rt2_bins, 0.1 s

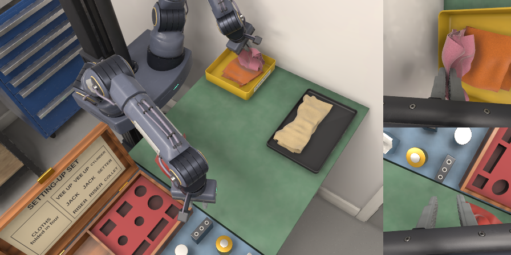R 608 -322 182, 0 0 -100, -86 -50 0, 31. L 352 316 118, 3 48 -88, -6 -87 -48, 4. Camera 889 -548 1091, -41 38 -83, 78 62 -10

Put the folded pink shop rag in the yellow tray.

0 128 128 128 128 128 128 184 128 125 126 128 128 128 255
